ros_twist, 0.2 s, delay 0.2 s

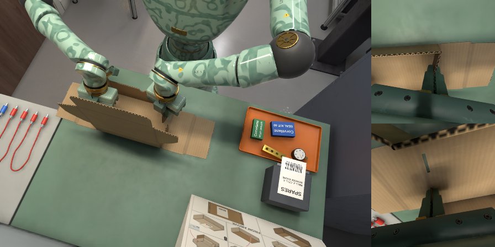R 519 -144 797, 31 2 -95, -7 100 0, 2. L 452 63 836, 7 1 -100, 23 97 2, 2. Base. Camera 741 188 1591, -34 -6 -94, -33 94 6

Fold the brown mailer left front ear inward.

right_twist: {linear: {x: 0.000, y: 0.000, z: 0.000}, angular: {x: 0.00, y: 0.00, z: 0.00}}
right_gripper: {position: 0.000}
left_twist: {linear: {x: -0.012, y: -0.035, z: -0.004}, angular: {x: 0.02, y: 0.09, z: -0.70}}
left_gripper: {position: 0.000}
cmd_vel: {linear: {x: 0.000, y: 0.000}, angular: {z: 0.00}}
